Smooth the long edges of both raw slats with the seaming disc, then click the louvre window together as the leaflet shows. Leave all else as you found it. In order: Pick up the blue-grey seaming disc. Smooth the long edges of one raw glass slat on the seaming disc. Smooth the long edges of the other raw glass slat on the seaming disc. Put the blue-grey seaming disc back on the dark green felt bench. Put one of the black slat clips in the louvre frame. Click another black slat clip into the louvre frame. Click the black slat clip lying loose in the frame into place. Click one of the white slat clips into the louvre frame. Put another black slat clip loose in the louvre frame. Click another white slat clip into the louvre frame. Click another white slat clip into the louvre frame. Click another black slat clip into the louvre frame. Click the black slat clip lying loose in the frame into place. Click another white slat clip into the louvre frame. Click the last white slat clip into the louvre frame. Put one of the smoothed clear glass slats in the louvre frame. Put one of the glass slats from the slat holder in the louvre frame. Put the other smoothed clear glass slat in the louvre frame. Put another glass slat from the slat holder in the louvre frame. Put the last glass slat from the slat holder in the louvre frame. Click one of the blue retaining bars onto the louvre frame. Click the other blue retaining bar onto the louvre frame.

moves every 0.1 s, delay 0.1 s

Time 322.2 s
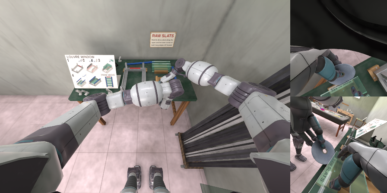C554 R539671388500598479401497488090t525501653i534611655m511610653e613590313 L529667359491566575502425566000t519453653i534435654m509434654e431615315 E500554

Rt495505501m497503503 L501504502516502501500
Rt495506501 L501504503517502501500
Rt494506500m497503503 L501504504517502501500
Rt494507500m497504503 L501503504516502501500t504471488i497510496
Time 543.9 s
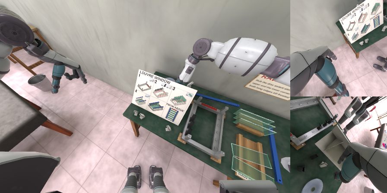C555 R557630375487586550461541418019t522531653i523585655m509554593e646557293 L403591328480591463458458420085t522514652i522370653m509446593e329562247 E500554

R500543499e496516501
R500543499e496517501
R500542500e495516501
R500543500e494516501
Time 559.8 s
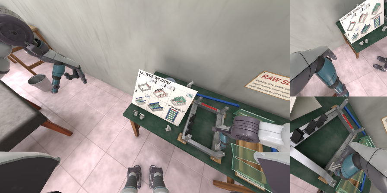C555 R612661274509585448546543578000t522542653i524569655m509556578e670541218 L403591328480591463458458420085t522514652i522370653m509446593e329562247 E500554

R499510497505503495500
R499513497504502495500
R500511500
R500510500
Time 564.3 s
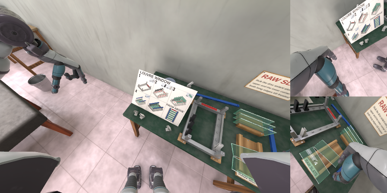C555 R674638243503591458513542590023t521528653i522588654m509554592e648497166 L403591328480591463458458420085t522514652i522370653m509446593e329562246 E500554

R517482489500493506500
R488482506500493506500
R479470513501493504500
R490455511502494502500
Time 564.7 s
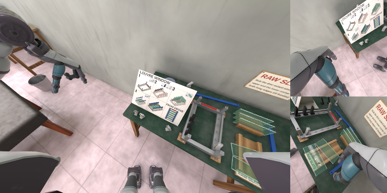C555 R675630243500591459501541591023t521528653i522588654m509554592e644498162 L403591329480591463458458420085t522514652i522370653m509446593e329562247 E500554

R505454516503495500500
R515465528504495500500
R516480541504495501500
R511491549504495501500
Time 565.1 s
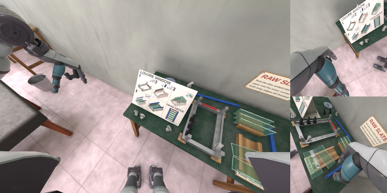C555 R679615254503593464494536593023t521528653i522588654m509554592e644499160 L403592329480591463457458420085t522514652i522370653m509446593e330562248 E500554

R491495549504495501500
R471493543504494500500
R456490534505494500500
R450489528505495500500
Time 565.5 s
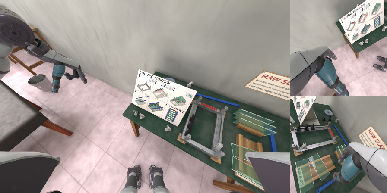C555 R672613269504595469487532594023t521528653i522588654m509554592e648501165 L403591328479590463458457420085t522514652i522370653m509446593e329562246 E500554

R450491526505495501500e503501504
R452492527505495501500e504503506
R453493528505495502500
R452492528504495502500
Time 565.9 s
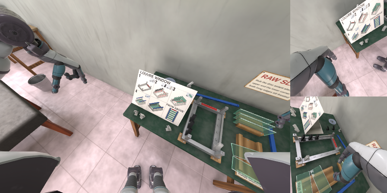C555 R650609282506597476479524595023t521528653i522588654m509554592e650501169 L403591328480591463458458420085t522514652i522370653m509446593e329562247 E500554

R451491528505495502500
R450491527505494502500
R451491526505495502500
R452492527504495502500e514512521
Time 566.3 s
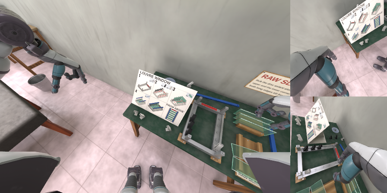C555 R630605293505598483471518594023t521528653i522588654m509554592e655502177 L403591328480591463458458420085t522514652i522370653m509446593e330562247 E500554

R452492527504495502500e515515524
R452492528505494502500e516518527
R452491527505494502500e516519531
R451491527505495502500e517523535
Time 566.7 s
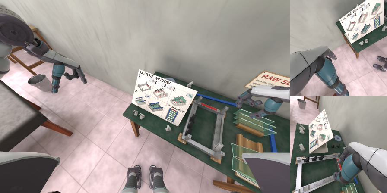C555 R610601304504599489464512592023t521528653i522588654m509554592e661509188 L403591328480591463458458420085t522514652i522370653m509446593e329562247 E500554

R451491527504495502500e518526539
R452491527504495502500e517531542
R452492528505495502500
R452492528505495502500
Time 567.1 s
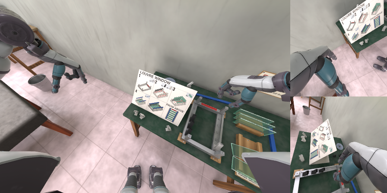C555 R592598314503600494458507591023t521528653i522588654m509554592e666518200 L403591329480591463458458420085t522514652i522370653m509446593e330562247 E500554

R451491527504494502500
R453492526504495502500
R469495518503497502500
R487498507
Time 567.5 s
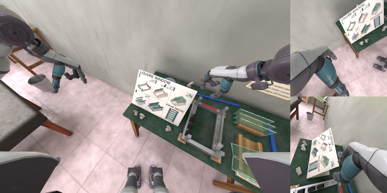C555 R572595325501600499452501587023t521528653i522588654m509554592e670536226 L403591328480591463458458420085t522514652i522370653m509446593e329562247 E500554

hold
hold
R501500499
hold
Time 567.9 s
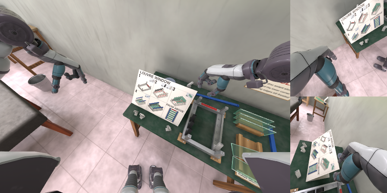C555 R572595326500600500451500587023t521528653i522588654m509554592e670536227 L403591329480591463458458420085t522514652i522370653m509446593e329562247 E500554

B500499498
B497495492
B494489483
B490483472
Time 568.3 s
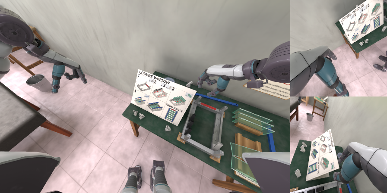C555 R572595325500600500451501587023t521528653i522588654m509554592e671536226 L403592328480591463457458420085t522514652i522370653m509446593e331562246 E500554

B486478463
B483473454
B481469448
B479466443
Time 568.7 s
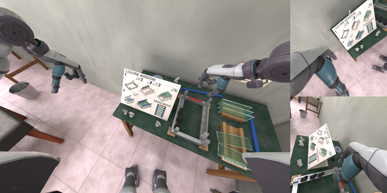C555 R572595325500600500452500587023t521528653i522588654m509554592e668536230 L403591328480591463457458420085t522514652i522370653m509446593e327562244 E500554

B478464440
B477463438
B477463438
B477465440
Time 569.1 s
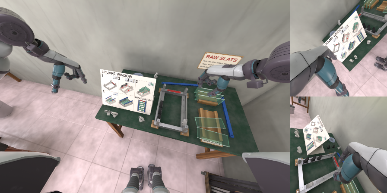C555 R572595325500600500451500587023t521528653i522588654m509554592e670536226 L403591328480590463458457420085t522514652i522370653m509446593e329562247 E500554

B479467444
B482470450
B485474457
B487479465
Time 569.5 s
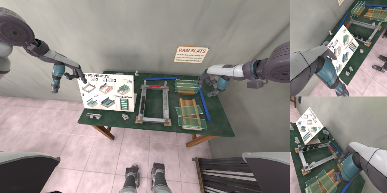C555 R572595326500600500451500587023t521528653i522588654m509554592e668536230 L403591329479591463458457420085t522514652i522370653m509446593e327562246 E500554

B491485474
B495491484
hold
hold
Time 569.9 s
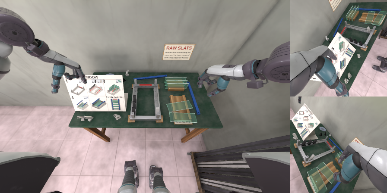C555 R572595326500600500451500587023t521528653i522588654m509554592e669536226 L403591329479591463458458420085t522514652i522370653m509446593e329562248 E500554

hold
hold
hold
hold
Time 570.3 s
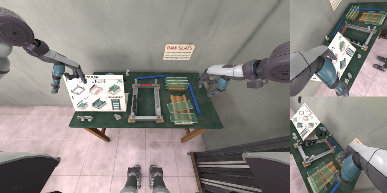C555 R572595325500600500451500587023t521528653i522588654m509554592e671536226 L403592328480591463458458420085t522514652i522370653m509446593e330562247 E500554

hold
hold
hold
R481508512500496500500t500499500i500502500
